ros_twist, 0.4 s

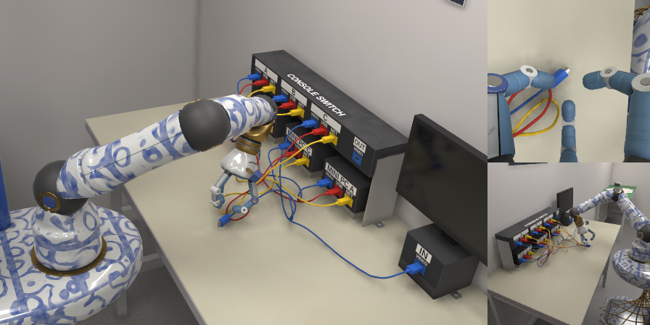R 428 -16 49, -42 -17 -89, -74 64 23, 37, tips 0 -26 132, 23 13 132, -23 13 133. Base. Camera -123 -1023 909, 43 73 -53, 88 -47 7

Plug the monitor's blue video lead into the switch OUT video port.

twist: {linear: {x: -0.034, y: 0.001, z: -0.054}, angular: {x: -0.03, y: 0.08, z: 0.06}}
gripper: {position: 0.036}
thumb: {thumb_x: 0.000, thumb_y: 0.000, thumb_z: 0.000}
index: {index_x: 0.000, index_y: 0.000, index_z: 0.000}
middle: {middle_x: 0.000, middle_y: 0.000, middle_z: 0.000}
cmd_vel: {linear: {x: 0.000, y: 0.000}, angular: {z: 0.000}}
